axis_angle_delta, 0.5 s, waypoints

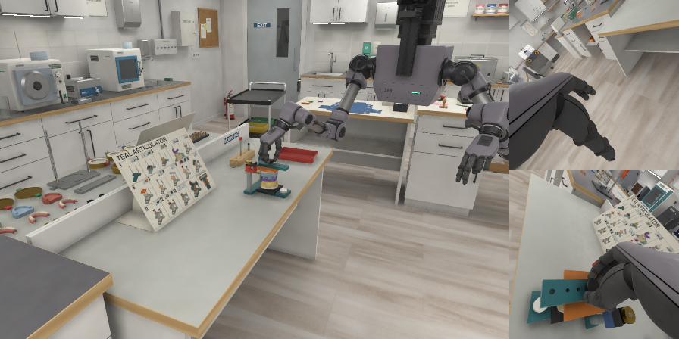R 631 -335 154, 3 1 -100, 92 -40 2, 21, tips 15 29 124, 22 64 125, 5 65 125, -11 40 60, -27 38 54. L 470 361 214, 0 0 -100, -98 17 0, 96, tips 15 10 124, 26 -103 125, 5 -104 125, -11 -40 66, -27 -37 59. Base. Camera 1729 465 650, -72 -58 -37, -63 78 0

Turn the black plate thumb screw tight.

right position: 0.1 -0.2 0.0; rotation: 0.00 0.01 -1.00 64.4; gripper: 0.6; thumb: 0.2 1.2 -0.3; index: 0.0 -0.5 -0.2; middle: 0.0 -0.8 -0.3; ring: 0.0 0.1 -0.3; little: 0.0 0.1 -0.3
left position: 0.0 -0.1 0.0; rotation: -0.98 -0.07 -0.17 0.1; thumb: 0.0 0.0 0.0; index: 0.0 0.0 0.0; middle: 0.0 0.0 0.0; ring: 0.0 0.0 0.0; little: 0.0 0.0 0.0
base: 0.0 0.0 0.0
